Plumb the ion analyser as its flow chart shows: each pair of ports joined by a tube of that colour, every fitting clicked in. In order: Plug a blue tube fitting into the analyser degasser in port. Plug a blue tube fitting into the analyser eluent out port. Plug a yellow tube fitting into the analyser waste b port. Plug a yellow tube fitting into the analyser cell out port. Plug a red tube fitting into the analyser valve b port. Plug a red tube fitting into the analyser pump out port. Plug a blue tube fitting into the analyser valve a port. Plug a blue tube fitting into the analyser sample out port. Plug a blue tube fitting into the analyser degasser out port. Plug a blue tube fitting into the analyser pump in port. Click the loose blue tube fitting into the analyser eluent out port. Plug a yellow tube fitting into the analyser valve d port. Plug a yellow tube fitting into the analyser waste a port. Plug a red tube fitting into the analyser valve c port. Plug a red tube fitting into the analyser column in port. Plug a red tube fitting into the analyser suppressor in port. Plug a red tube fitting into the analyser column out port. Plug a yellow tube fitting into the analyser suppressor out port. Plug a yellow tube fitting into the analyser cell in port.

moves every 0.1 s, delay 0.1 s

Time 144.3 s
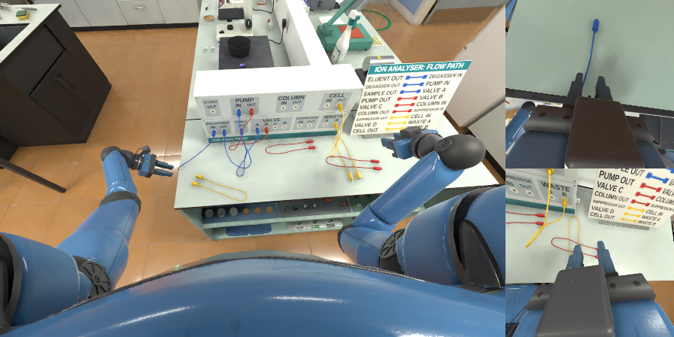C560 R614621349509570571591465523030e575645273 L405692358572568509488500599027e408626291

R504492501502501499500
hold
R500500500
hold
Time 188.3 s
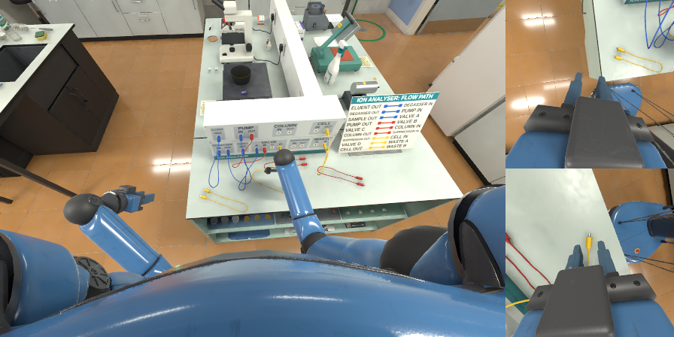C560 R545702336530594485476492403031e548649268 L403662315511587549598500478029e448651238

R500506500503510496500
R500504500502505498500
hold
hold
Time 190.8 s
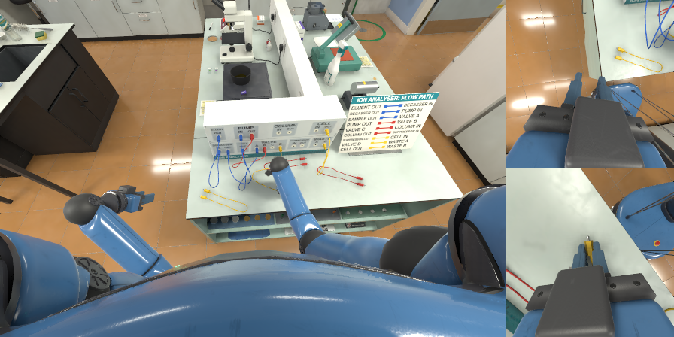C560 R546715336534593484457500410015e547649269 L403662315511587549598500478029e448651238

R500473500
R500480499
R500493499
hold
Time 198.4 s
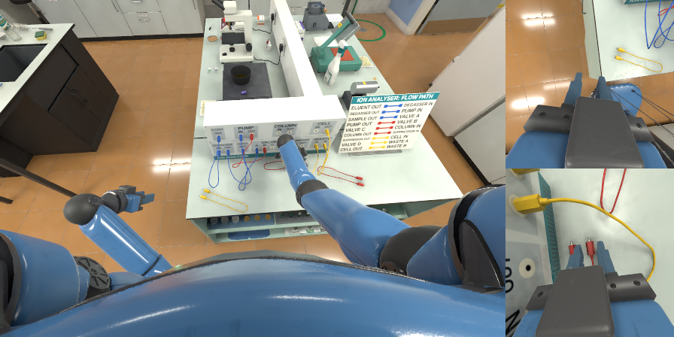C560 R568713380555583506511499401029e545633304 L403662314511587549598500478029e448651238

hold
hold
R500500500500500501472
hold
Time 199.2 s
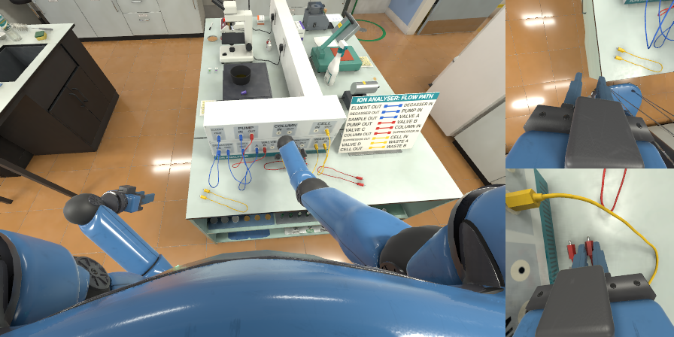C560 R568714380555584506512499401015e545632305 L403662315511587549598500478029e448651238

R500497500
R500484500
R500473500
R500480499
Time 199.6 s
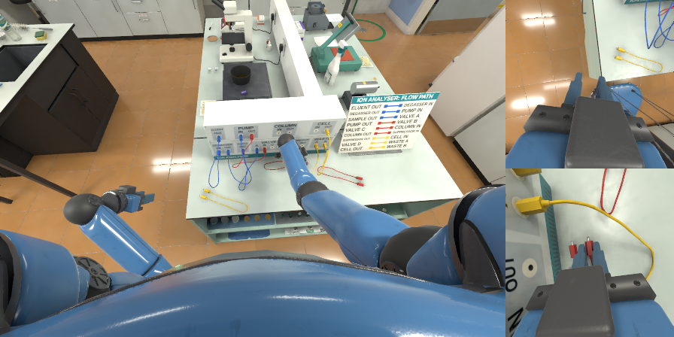C560 R568709380554584506512500401015e546634303 L403662314511587549598500478029e448651238

R501492499
R501499500500500499500
hold
hold
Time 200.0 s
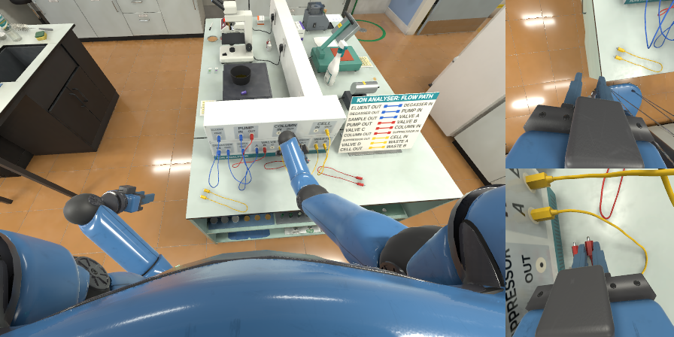C560 R568706380555583506512500401015e546635301 L403662315511587549598500478029e448651239

R500493500502498499500
R500482501504496498500
R499464502506491495500
R499448502509487492500
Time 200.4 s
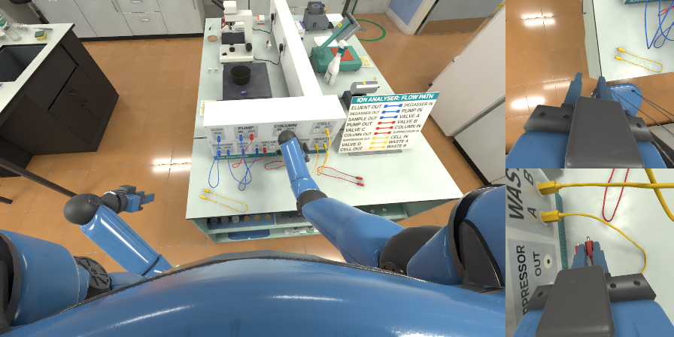C560 R568700381556582512516503401015e546637297 L403662314511587549598500478029e448651238

R499438503510484490500
R499434504509483488500
R499432504508483486500
R498432504507484485500
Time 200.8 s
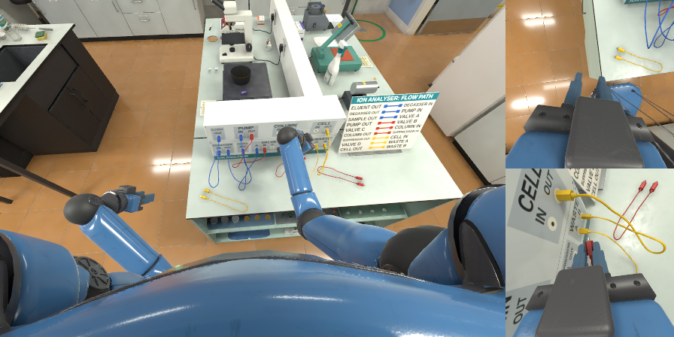C560 R567673383562569538541512410015e546644284 L403662315511587549598500478029e448651239

R497432504506485485500
R498432503506486485500
R498431501506487484500
R497431500506489484500
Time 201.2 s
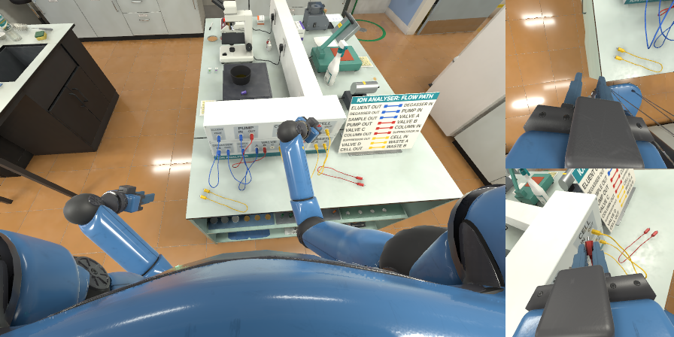C560 R566643383564551558563509423015e546646279 L403662315511587549598500478029e448651238

R498433497505491486500
R499435495505493487500
R501443496504496492500
R502449498
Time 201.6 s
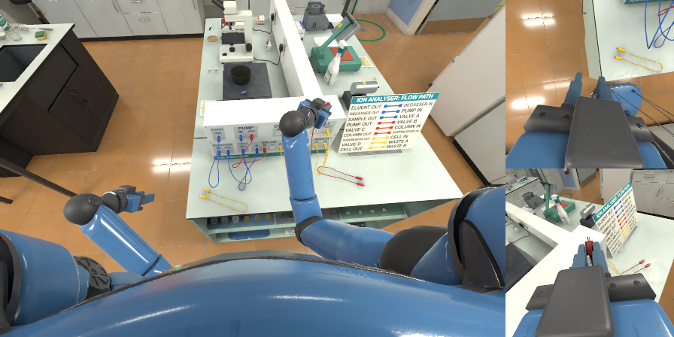C560 R565615382564533569573500432015e544645280 L403662315511587549598500478029e448651238

R502446500
R500441501499500501500
R497444497
R494452490500501499500
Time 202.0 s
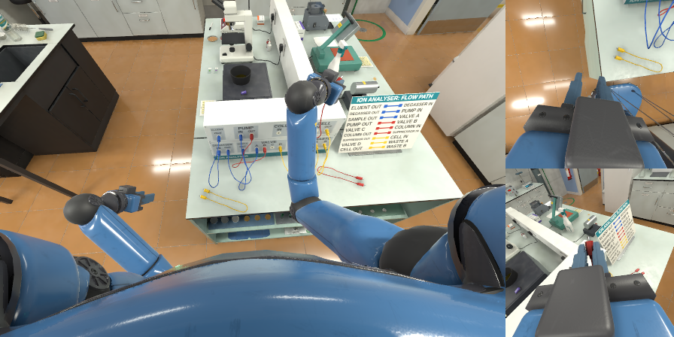C560 R566590382564533570574500432015e540638295 L403662315511587549598500478029e448651238

R492468483502503497500
R491482478505505497500
R490489474506506496500
R488492471507507494500
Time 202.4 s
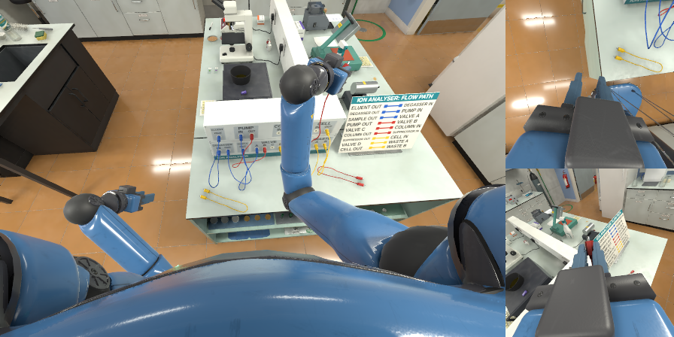C560 R562578374568528568570501429015e535633301 L403662315511587549598500478029e448651238

R486495468508509493500
R483497467507508492500
R479506475503499495500
R475515487498488499500
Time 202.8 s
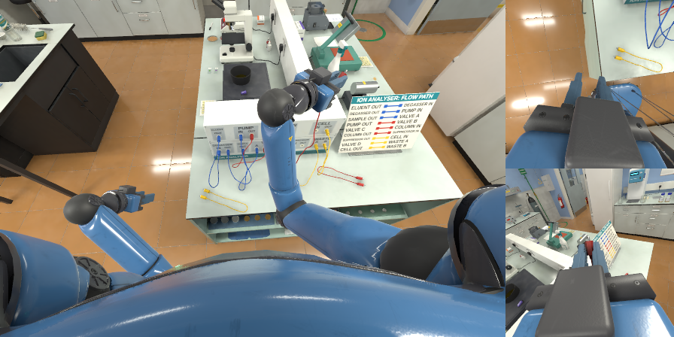C560 R554577359575514564565501424015e529639288 L403662315511587549598500478029e448651238

R476519501493479507500
R477520511489472513500
R475517513487468513500
R472513511487467510500
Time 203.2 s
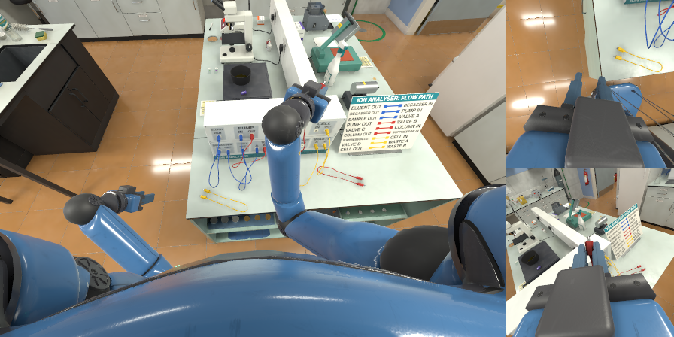C560 R543585362542533584589504454015e532640287 L403662315511587549598500478029e448651239

R469509511488467507500
R467507513490466504500
R466504513492465500500
R466502512495464498500
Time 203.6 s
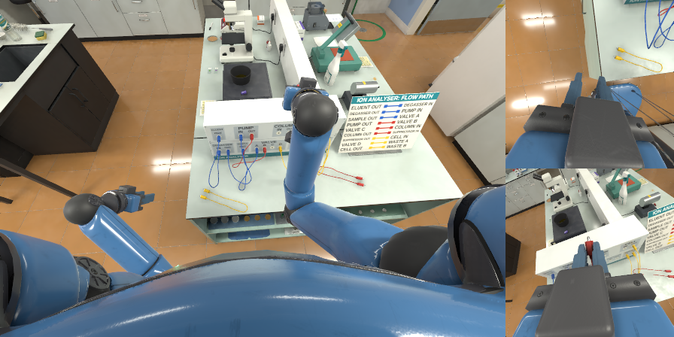C560 R530588366501547588600505496015e536638293 L403662315511587549598500478029e448651238

R469500505498464498500
R473499496500464499500
R477497483502464500500
R481494472504464502500
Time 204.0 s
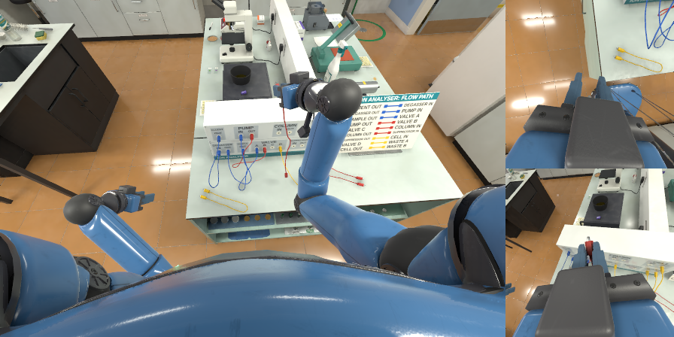C560 R517589366458549576588502547015e544636299 L403662314511587549598500478029e448651238

R484492464506464504500
R486491459506464507500
R487490457506464510500
R489489459505466512500
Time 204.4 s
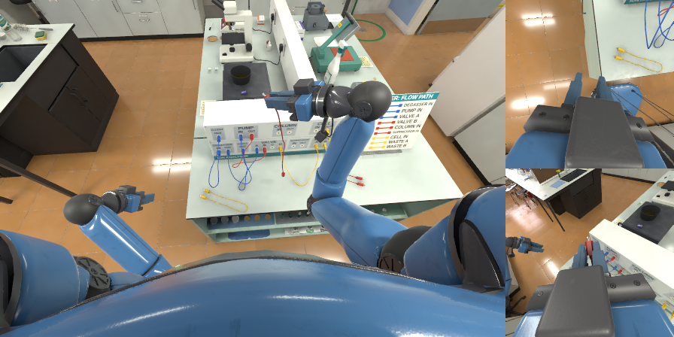C560 R509585348417537542545501589015e556638297 L403662315511587549598500478029e447651239

R493489463504470512500
R497492468504474511500
R501506474505479509500
R504519480505485507500
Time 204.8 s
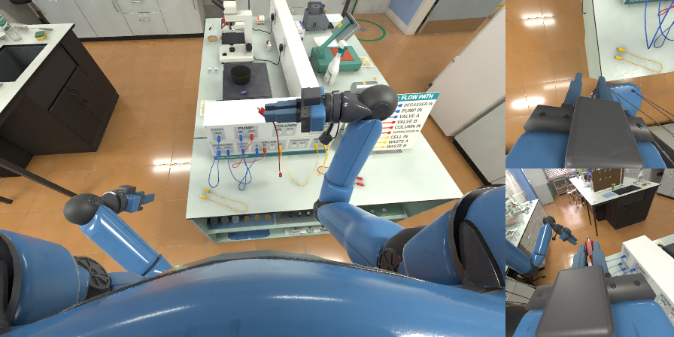C560 R507582335403522511511499599015e559639294 L403662315511587549598500478029e448651238

R503515488503492504500
hold
R500501500
hold
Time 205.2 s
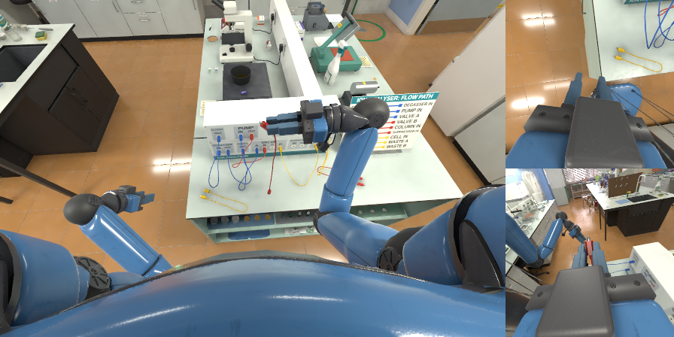C560 R508587331402517501501495600015e559643286 L403662315511587549598500478029e447651239

R500505501
R499527502
R498550504500502500500
R496554506499504498500
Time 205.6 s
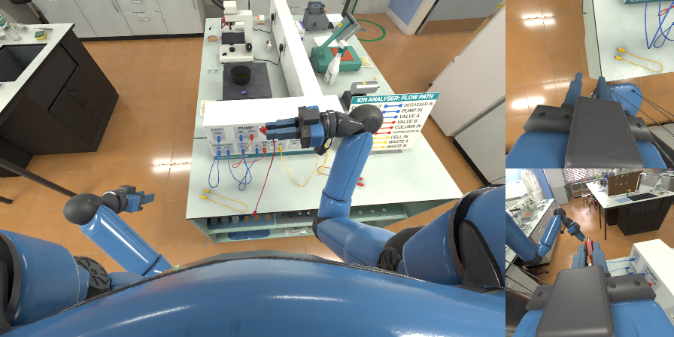C560 R508599332401517502501496600015e557647276 L403662314511587549598500478029e448651238

R496546508496507496500
R497534509494509496500
R499525510492512496500
R503525514488520494500
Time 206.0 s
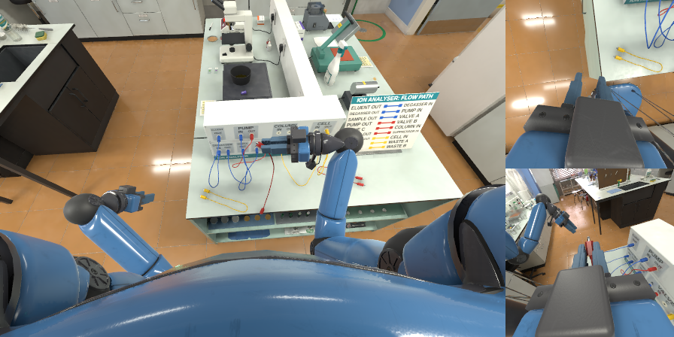C560 R506615336404523513515504599015e555650265 L403662315511587549598500478029e448651238

R509529517484528493500
R514529517483532493500
R518527515485534494500
R522525514488536496500
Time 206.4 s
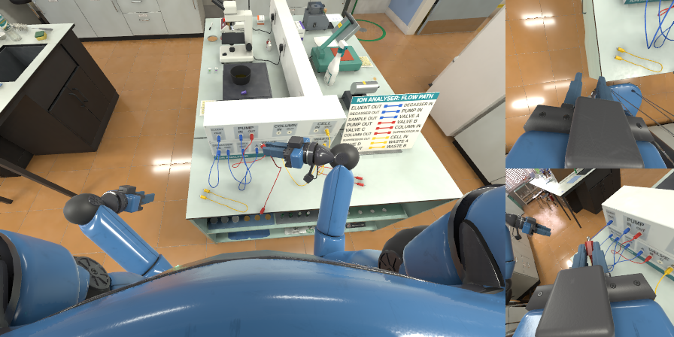C560 R511626342418537543552521583015e553651255 L403662315511587549598500478029e448651238

R525523513490536497500
R528522512494536496500
R530521511498536495500
R529518509502533494500
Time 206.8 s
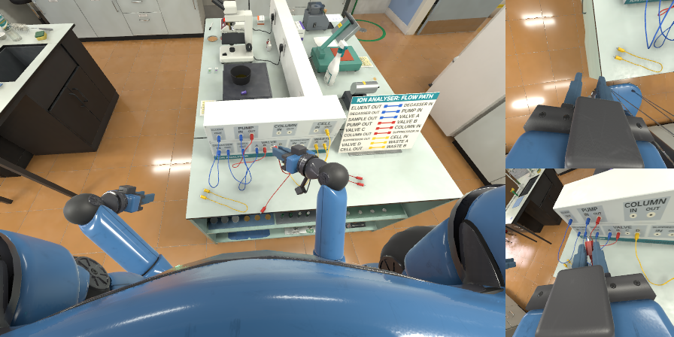C560 R522637348453549573588525541015e553651239 L403662315511587549598500478029e448651238

R527514507506528492500
R524511507510523490500
R520509507512519489500
R513510510513515487500
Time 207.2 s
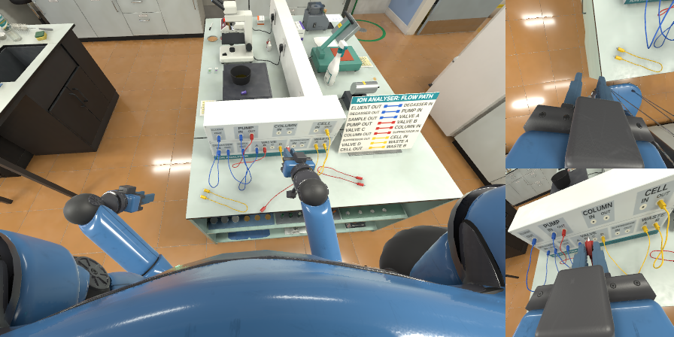C560 R534643351491543590599510505015e558649228 L403662315511587549598500478029e448651239

R507515514512511486500
R499532521502506490500
R492550528490502496500
R489559530481500501500
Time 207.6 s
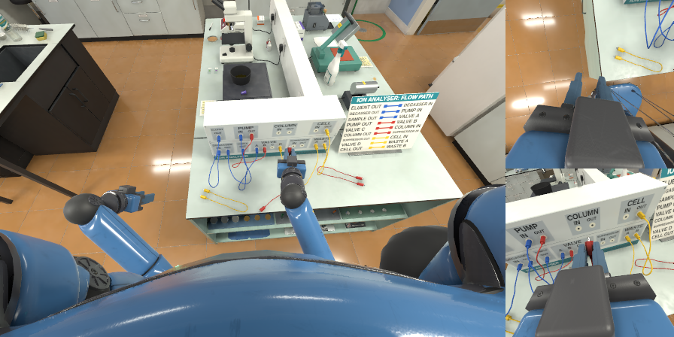C560 R535655359510535593599494492015e560649231 L403662315511587549598500478029e447651239

R488560529476498503500
R486559529473495504500
R485556530473493504500
R487545530477493503500
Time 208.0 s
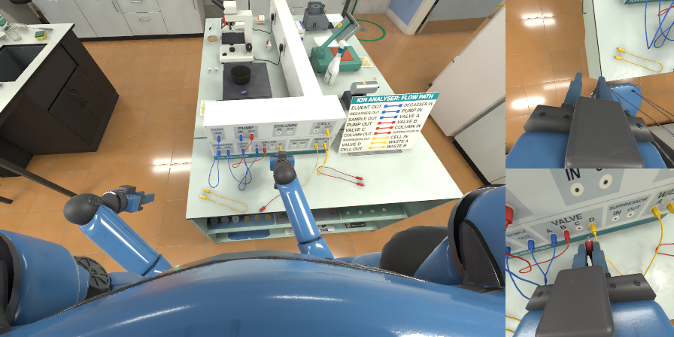C560 R530681372504566575600496498015e552651250 L403662315511587549598500478029e448651238

R489534528482493503500
R493520522488495502500
R496509514494498501500
R498502507498499500500
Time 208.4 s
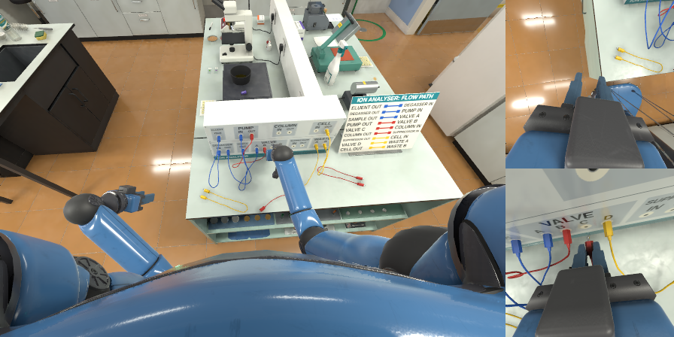C560 R525695384496582556600500507015e547648273 L403662314511587549598500478029e448651238

hold
hold
hold
R501499504
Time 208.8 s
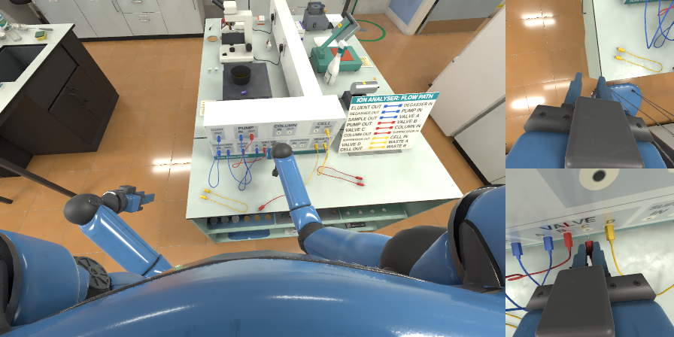C560 R525695385496583556600500508015e546648274 L403662315511587549598500478029e448651239

R501499509
R500499512
R499500513502500501500
R499500514504500501500
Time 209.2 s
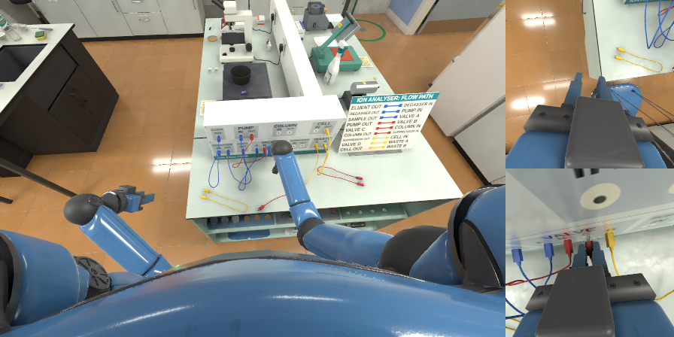C560 R525695388496583556600500508015e546647277 L403662315511587549598500478029e448651238

R499500516506501500500
R499499515503501500500
R500499513499500500500
R500499504498500500500
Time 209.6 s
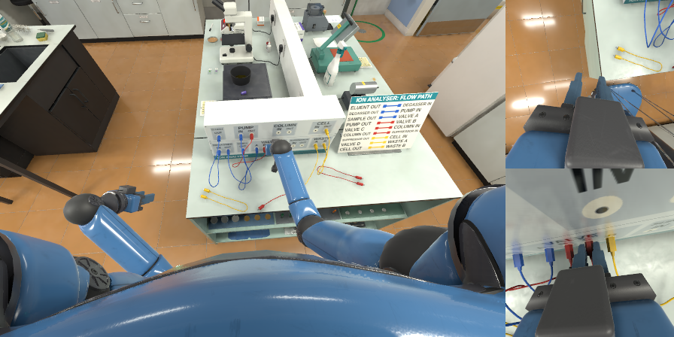C560 R525695392496582557600500507015e545646281 L403662315511586549598500478029e447651240

R501499498499500500500
R501499497
hold
hold
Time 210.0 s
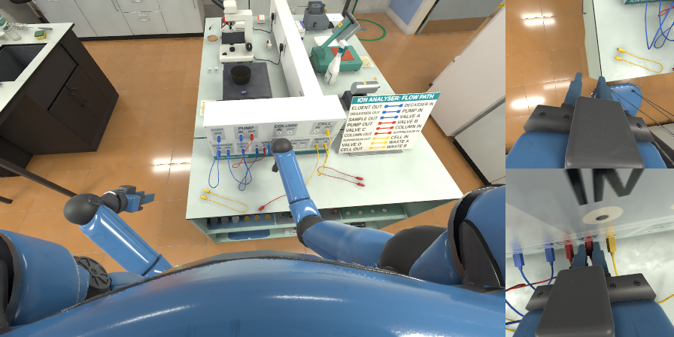C561 R525695389495583556600500508015e546646278 L403662314511587549598500478029e448651238

R500499498500500500514
hold
R500499498
hold
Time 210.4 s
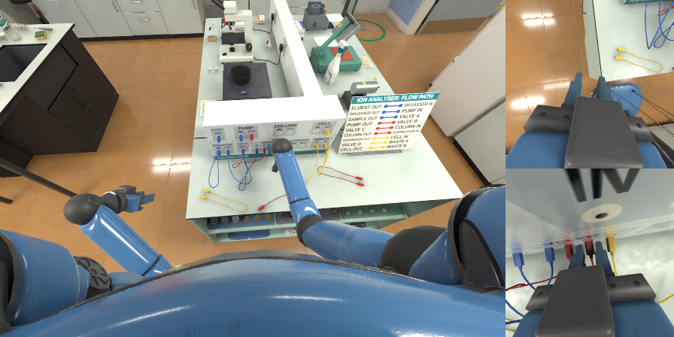C560 R525695390495583556600500508028e546646279 L403662314511587549598500478029e448651238

R500498498
R501492491
R501487482499499499500
R498487470496491497500
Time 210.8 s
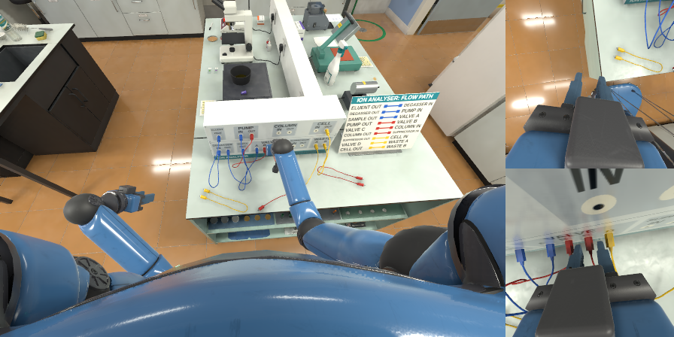C560 R525691385496583555600500508029e546647275 L403662314511587549598500478029e448651238

R495490461493481495500
R492496457490472493500
R491501457489467492500
R490504460490465493500
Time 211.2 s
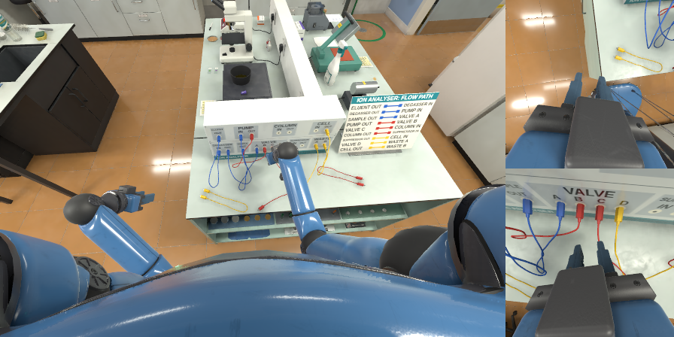C560 R523689370487589543592494539029e548649269 L403662315511587549598500478029e448651239

R490505462491464495500
R490506463492463497500
R490506464493462499500
R491506465494463500500
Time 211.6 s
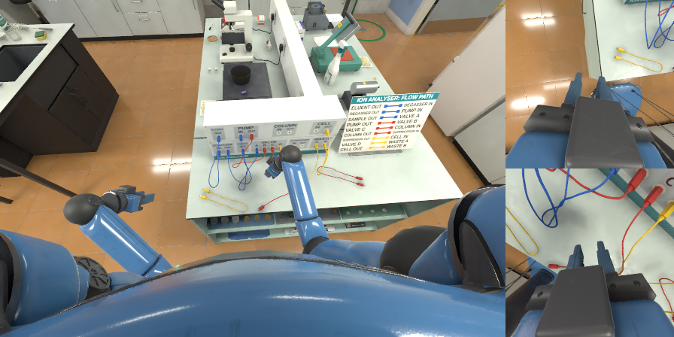C560 R518691353476595521557496582029e549650264 L403662315511587549598500478029e448651238

R492507465495463502500
R491508466495463504500
R491509467496463506500
R491510467497464508500
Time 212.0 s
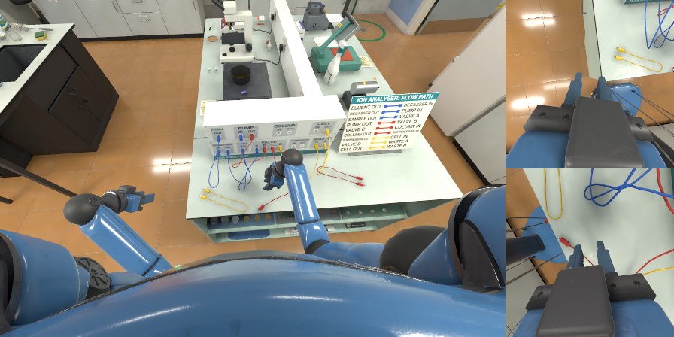C560 R514694338467594498504504600029e550650262 L403662315511587549598500478029e448651239

R492511468498465510500
R493513471499468510500
R495515475499474510500
R496515483499482508500
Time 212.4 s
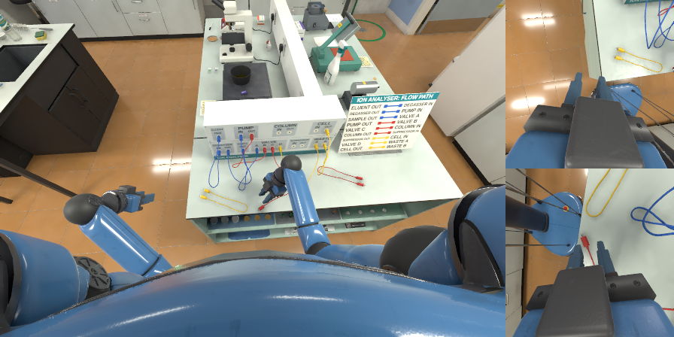C560 R511700325460589477454503589029e550651260 L403662315511587549598500478029e448651238

R498512491500489505500
R499506496500495502500
hold
R500500500
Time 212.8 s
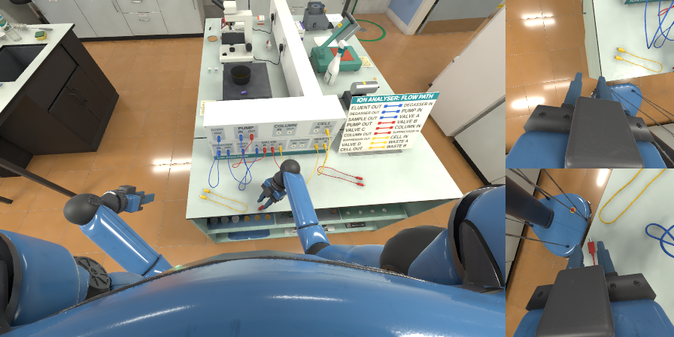C560 R510704321458586470442500581029e550651260 L403662315511587549598500478029e448651238

hold
R500502500
R500511500
R500520500500499500500
R500521500
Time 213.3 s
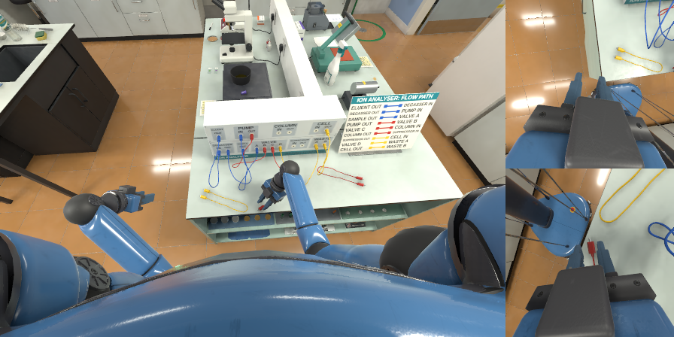C560 R510708321458586470442500581029e550651260 L403662315511587549598500478029e448651238

R500517500
R500510500
R500505500
hold
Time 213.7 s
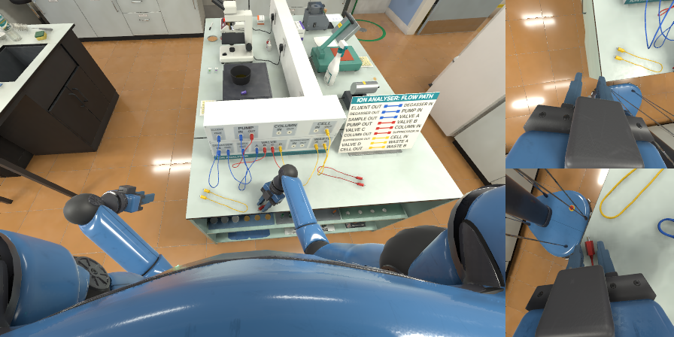C560 R510714321458586470441500581029e550650261 L403662315511587549598500478029e448651238

hold
R500499500500500500472
hold
hold
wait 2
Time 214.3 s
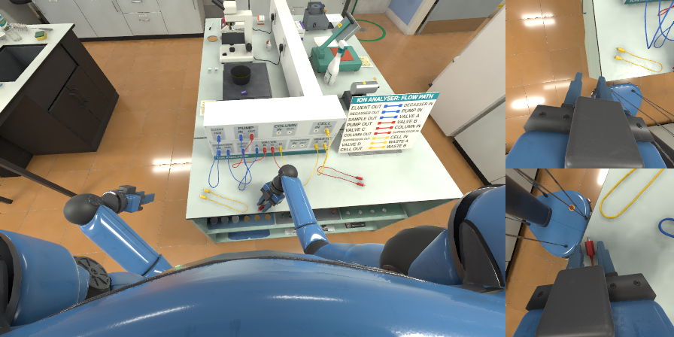C560 R510714321458586470441500581022e550650262 L403662315511587549598500478029e448651238

hold
R500498500
R500485500
R500473500
